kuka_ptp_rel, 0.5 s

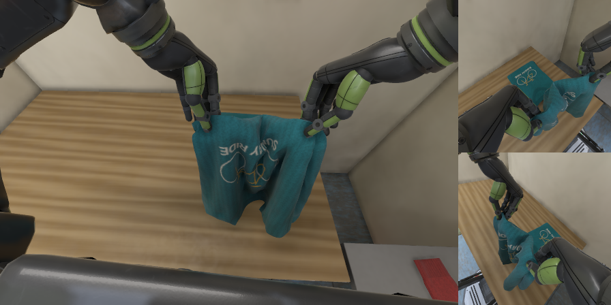R joints 123 56 -88 126 -62 75 -128, 306 -109 404, -37 16 -92, 83 49 -25, 0, tips 27 50 120, 18 63 126, 5 50 123, -12 50 122, -27 52 109. L joints 101 42 -64 123 105 -91 82, 322 59 397, -42 -26 -87, -90 23 36, 2, tips 13 -32 123, 21 -48 125, 3 -49 126, -13 -48 122, -28 -49 110. Torso joints 469. Base. Head 6 54. Camera 95 7 628, 58 6 -81, 10 -100 0

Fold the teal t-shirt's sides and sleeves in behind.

R: PTP_REL {A1 3.57, A2 -3.21, A3 -1.35, A4 -0.70, A5 -0.95, A6 6.50, A7 2.60}
L: PTP_REL {A1 3.88, A2 -2.68, A3 -2.13, A4 -1.06, A5 0.22, A6 -6.73, A7 0.14}
L: GRIP(0.3)
